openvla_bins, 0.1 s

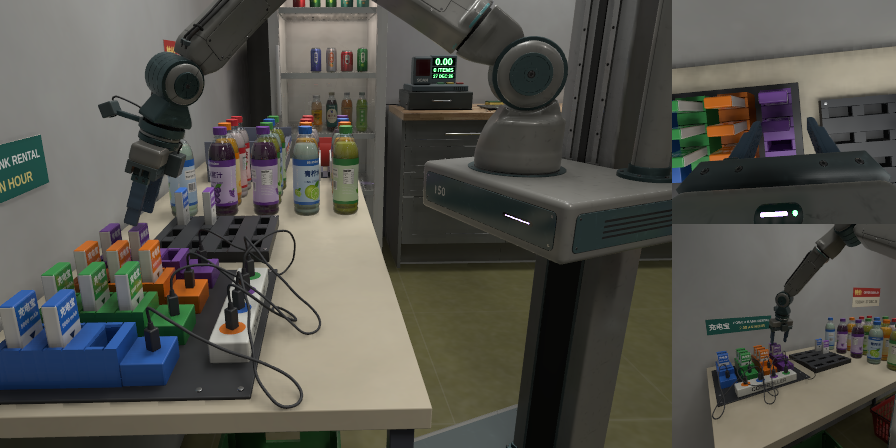R -324 -22 836, -34 90 27, -3 -30 95, 64. Base. Camera 357, 0 -95 -30

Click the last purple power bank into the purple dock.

130 121 143 128 128 128 149 128 128 128
